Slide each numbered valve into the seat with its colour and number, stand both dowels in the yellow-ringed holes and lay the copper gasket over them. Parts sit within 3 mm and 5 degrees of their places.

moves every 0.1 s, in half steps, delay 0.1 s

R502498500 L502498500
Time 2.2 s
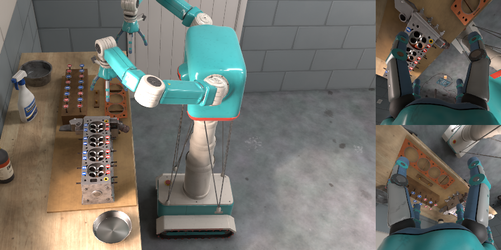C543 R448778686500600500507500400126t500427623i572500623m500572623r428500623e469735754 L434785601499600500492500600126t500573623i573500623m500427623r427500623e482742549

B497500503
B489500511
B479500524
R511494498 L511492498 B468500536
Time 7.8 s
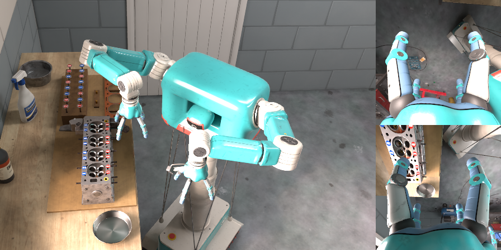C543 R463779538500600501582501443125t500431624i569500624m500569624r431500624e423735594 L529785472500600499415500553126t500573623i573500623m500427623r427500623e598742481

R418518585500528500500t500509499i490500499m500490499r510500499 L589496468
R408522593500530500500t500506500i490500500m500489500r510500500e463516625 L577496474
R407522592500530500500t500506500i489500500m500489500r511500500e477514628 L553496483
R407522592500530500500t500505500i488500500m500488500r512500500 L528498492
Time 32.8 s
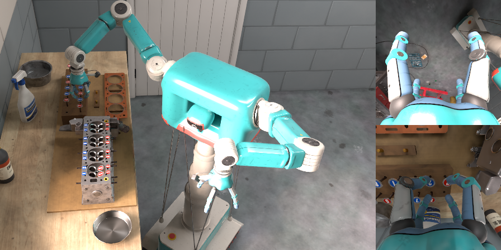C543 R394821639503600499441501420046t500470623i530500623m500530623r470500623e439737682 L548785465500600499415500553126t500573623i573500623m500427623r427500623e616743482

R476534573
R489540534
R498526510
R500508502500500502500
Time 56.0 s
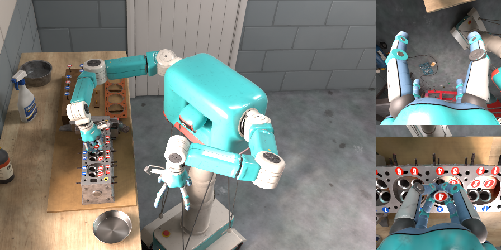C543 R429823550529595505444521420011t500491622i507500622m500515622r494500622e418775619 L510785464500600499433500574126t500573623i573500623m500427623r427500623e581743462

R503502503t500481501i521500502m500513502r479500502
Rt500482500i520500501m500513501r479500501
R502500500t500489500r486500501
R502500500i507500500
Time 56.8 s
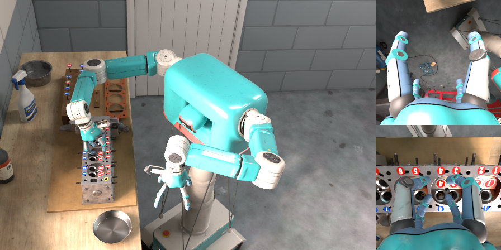C543 R428821550529595505444521420045t500471623i529500623m500529623r471500623e417775619 L510785464500600499433500574126t500573623i573500623m500427623r427500623e581743462

R456480589498500508500e487484591
R450494610498500508500e491490609
R449498616498500508500e498488612
R449500614498500508500e507486610
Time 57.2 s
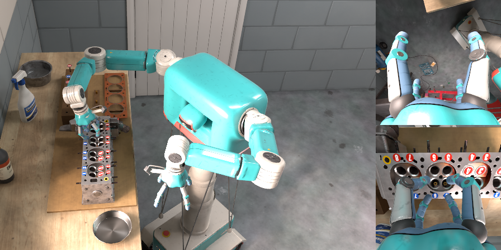C543 R418817570525597503443517420045t500471623i529500623m500530623r470500623e415771636 L510784465500600499433500574126t500573623i573500623m500427623r427500623e581743462

R449502612500500508500e515484603
R449500614500500508500e523476601
R449502614498500508500e529472594
R451502614499500506500
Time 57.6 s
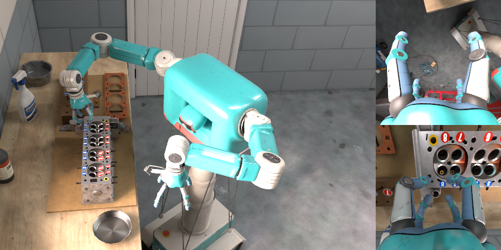C543 R407818595519598503442513420045t500471623i529500623m500530623r470500623e418766659 L510785464500600499433500574126t500573623i573500623m500427623r427500623e581743462

R449500612500500508500
R449504614500500508500
R449504614500500508500
R449504614498500508500
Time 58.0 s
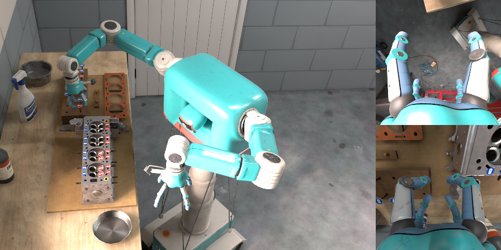C543 R395819619513599502441509419045t500471623i529500623m500530623r470500623e426760677 L510785464500600499433500574126t500573623i573500623m500427623r427500623e581743462

R449506614498500508500
R447506613500500508500
R449506612500500508500
R449506612500500510500
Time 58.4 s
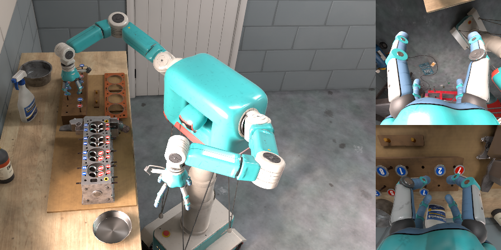C543 R384821644508600501441505419045t500471623i529500623m500530623r470500623e434755687 L510785465500600499433500574126t500573623i573500623m500427623r427500623e581743462

R449508614498500510500
R450512610498500508500
R456520599501500506500
R472530564501500506500
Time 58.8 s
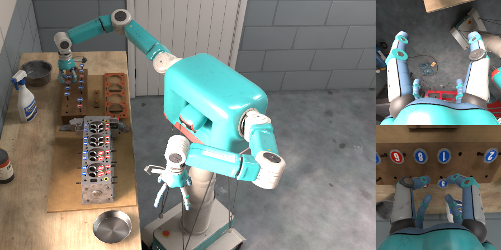C543 R372823668502600500441501420045t500471623i529500623m500530623r470500623e438752691 L510785465499600499433500574126t500573623i573500623m500427623r427500623e581743462

R488536528
R498524508
hold
hold
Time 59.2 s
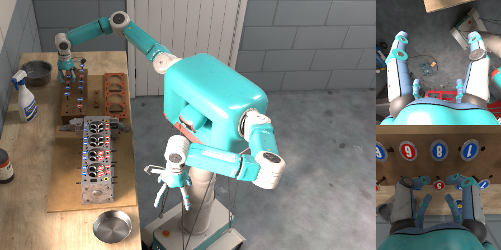C543 R369830674500600500441500419045t500471623i529500623m500530623r470500623e437755691 L510785464500600499433500574126t500573623i573500623m500427623r427500623e581743462

hold
R500516498t500505500i495500500m500496500r505500500
R499534496
R500536498t500505500i495500500m500496500
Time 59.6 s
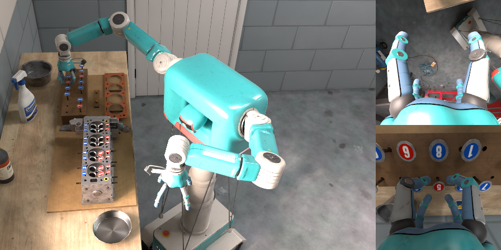C543 R369832674500600500441500419042t500473623i528500623m500528623r472500623e437756690 L510785464499600499433500574126t500573623i573500623m500427623r427500623e581743462

R500528500t500505500i495500500m500495500r505500500
R502516500t500505500i495500500r505500500
R502508500t500505500i495500500m500495500r505500500
Rt500505500i495500500m500495500r505500500
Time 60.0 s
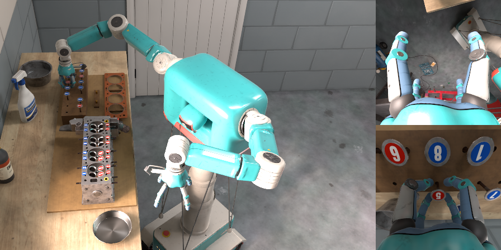C543 R369838674500600500441500419031t500479623i522500623m500523623r477500623e435759690 L510785464500600499433500574126t500573623i573500623m500427623r427500623e581743462

Rt500505500i495500500m500495500r505500500
Rt500505500i495500500m500495500r505500500
Rt500505500i495500500m500495500r505500500
R502494500t500505500i495500500m500495500r505500500
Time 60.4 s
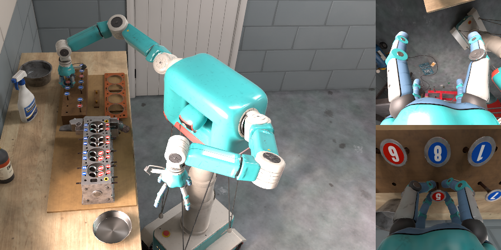C543 R369838673500600500441500419020t500485623i517500623m500518623r483500623e435759690 L510785464500600499433500574126t500573623i573500623m500427623r427500623e581743462

R502486500t500505500i495500500m500495500r505500500
R500462500t500505500i494500500m500495500r505500500
R500436502t500505500i494500500m500495500r506500500
R502410502t500500499i494500500m500499500r506500500
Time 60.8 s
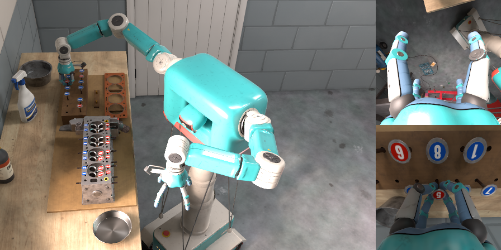C543 R369833673500600500441500419010t500490624i511500624m500513624r488500624e436757690 L510785464500600499433500574126t500573623i573500623m500427623r427500623e581743462

R504394499i494500499r506500499
R509388486500500498500t500500499m500498499r503500499
R515392466t500507497i491500494m500490495r509500494
R528422434499500496500t500514494i483500489m500481490r517500489
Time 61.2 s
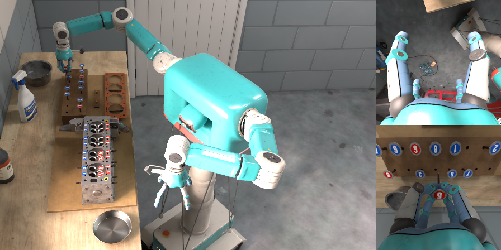C543 R370811671500600500441501420008t500490623i508500624m500512623r491500624e439751691 L510785465500600499433500574126t500573623i573500623m500427623r427500623e581743462

R543454407500500492500t500518490i476500482m500475484r524500483
R548478392500500492500m500477485
R548488390500500492500t500513491m500477484
R548492390500500492500e471514473
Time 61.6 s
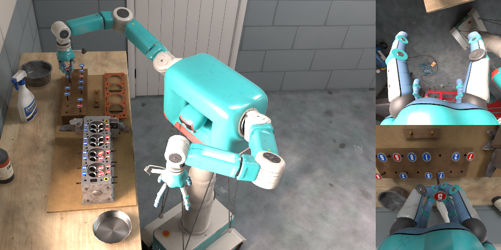C543 R379802651505600500441503420001t500496621i506500622m500510623r494500622e438750690 L510785464500600499433500574126t500573623i573500623m500427623r427500623e581743462

R548494390498500491500i478500484
R549492388498500491500m500477485r521500485
R548494390500500492500
R548492392500500492500
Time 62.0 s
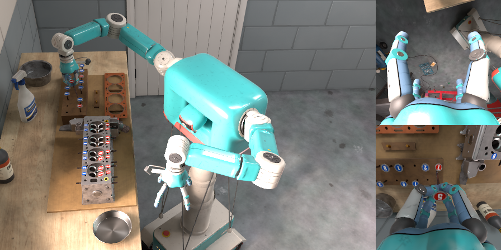C543 R390801626511599500441507420001t500496621i506500622m500510622r494500622e431754683 L510785464500600499433500574126t500573623i573500623m500427623r427500623e581743462

R548492390498500491500
R548492390498500491500
R550492390500500492500
R550492390499500494500e469512416
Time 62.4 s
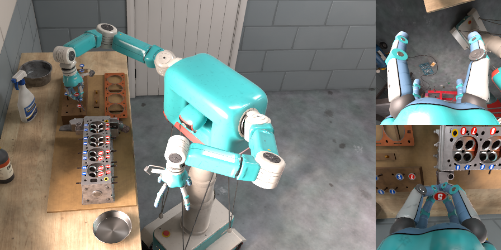C543 R400800602517599500442510419001t500496621i506500622m500510622r494500622e422760669 L510785464500600499433500574126t500573623i573500623m500427623r427500623e581743462

R548492390499500494500
R548492390500500492500i479500485
R548494392500500492500
R549500396498500491500r520500486
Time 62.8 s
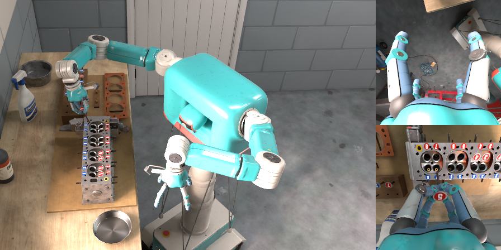C543 R411799577522597500442513420001t500496621i506500622m500510622r494500622e416763648 L510785464500600499433500574126t500573623i573500623m500427623r427500623e581743462

R548508408497500493500
R536522444
R523532480
R511522498t500513491m501477484
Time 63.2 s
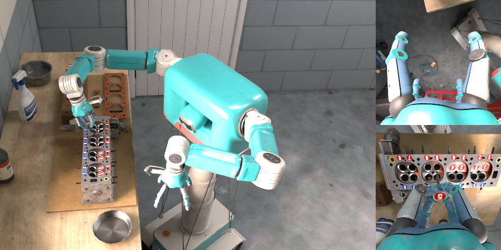C543 R420803561526597500443515419001t500496621i506500622m500510622r494500622e415766631 L510785464500600499433500574126t500573623i573500623m500427623r427500623e581743462

hold
hold
hold
R509514506498500502500
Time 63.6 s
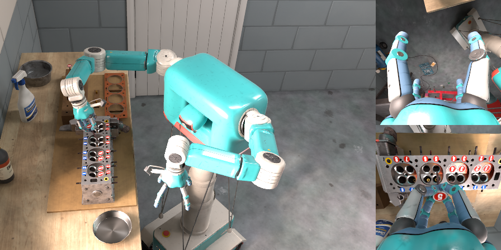C543 R420805561526597499443515419001t500496621i506500622m500510622r494500622e415767631 L510785464500600499433500574126t500573623i573500623m500427623r427500623e581743462

R517532508495502503500
R521542509497502503500
R519548506e499518512
R520556504e500520510
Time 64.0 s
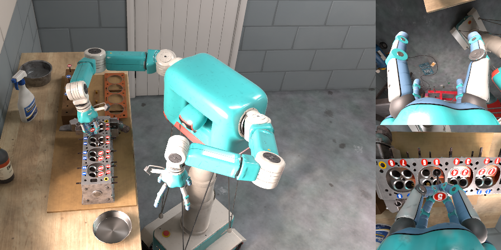C543 R424812562524597497442512420001t500496621i506500622m500510622r494500622e415771634 L510785464500600499433500574126t500573623i573500623m500427623r427500623e581743462

R520556504
R515536505
hold
Rt500514491i479500486m501477484r519500487
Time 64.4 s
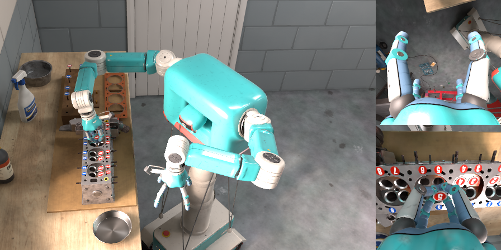C543 R427822562524597497442512419001t500496621i506500622m500510622r494500622e415775636 L510785464500600499433500574126t500573623i573500623m500427623r427500623e581743462

hold
Rt500511493i484500490m501482489r515500491
R502500500t500503498i494500497m500493497r505500497
R502502500t500499500i501500500m500501500r499500500
R504502501t500498500i502500500m500502500r498500500
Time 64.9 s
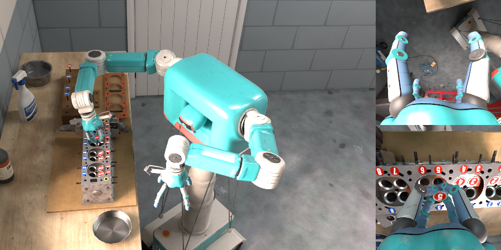C543 R427823562524597497442512420002t500495621i507500623m500511623r493500622e415775636 L510785464500600499433500574126t500573623i573500623m500427623r427500623e581743462

R503502503t500497500i503500500m500503500r497500500
Rt500496499i504500499m500503499r496500499
R502500500t500486501i514500500m500512500r487500500
R502500500t500479501i520500500m500518500r481500500
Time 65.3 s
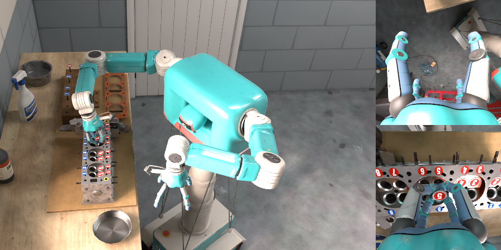C543 R427824563524597497442512420009t500491621i510500622m500514623r489500622e415776636 L510785464500600499433500574126t500573623i573500623m500427623r427500623e581743462

R502496502t500482502i518500501r483500501
R494474509t500489501
R483456521m500503500
R472464562501500504500t500498500
